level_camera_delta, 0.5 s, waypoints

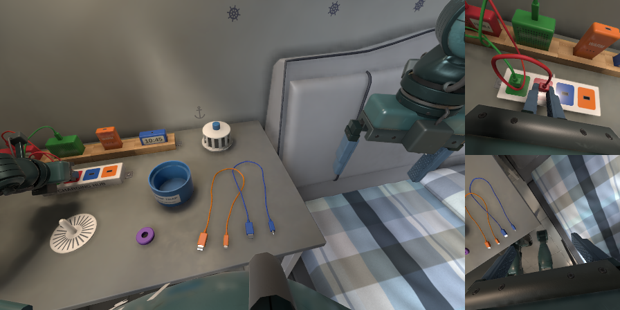R 237 253 228, 0 100 0, 99 0 -14, 110. L -455 443 376, -15 76 63, 98 1 22, 17. Base. Camera 1249, 0 69 72, 100 0 0

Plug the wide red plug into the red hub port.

R500500500 L500499500499500500513 B500500500
